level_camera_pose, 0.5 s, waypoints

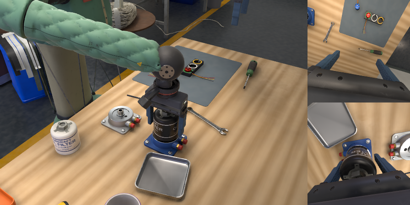R 31 557 621, 0 100 0, -87 0 50, 91. L 284 335 917, 0 100 0, 46 0 89, 110. Camera 624, 0 61 80, 100 1 0
R508639405500600500413500550091 L571584479500600500546500589110

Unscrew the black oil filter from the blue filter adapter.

R508639405500600500507500600091
